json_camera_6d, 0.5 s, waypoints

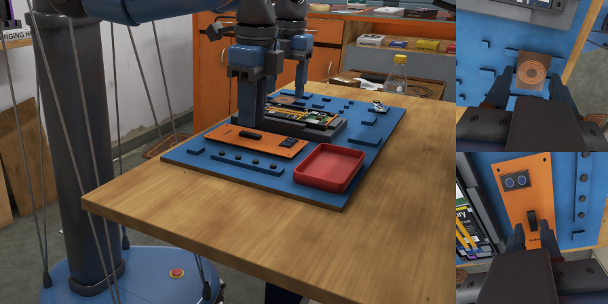R 40 -62 731, -2 92 40, -50 34 -80, 26. L 127 -139 952, -2 91 41, -86 -22 46, 58. Base. Camera 296, 2 -91 -40
{"right": {"position": [0.040, -0.062, 0.731], "rotation": [0.864, 0.221, -0.452, -0.503, 0.336, -0.796], "gripper": 0.026}, "left": {"position": [0.127, -0.139, 0.952], "rotation": [-0.509, 0.341, -0.790, -0.860, -0.223, 0.458], "gripper": 0.058}, "base": [0.000, 0.000, 0.000]}

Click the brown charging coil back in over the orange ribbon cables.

{"right": {"position": [0.040, -0.062, 0.730], "rotation": [0.867, 0.219, -0.448, -0.498, 0.338, -0.799], "gripper": 0.026}, "left": {"position": [0.129, -0.127, 0.958], "rotation": [-0.509, 0.341, -0.791, -0.861, -0.223, 0.458], "gripper": 0.058}, "base": [0.000, 0.000, -0.001]}
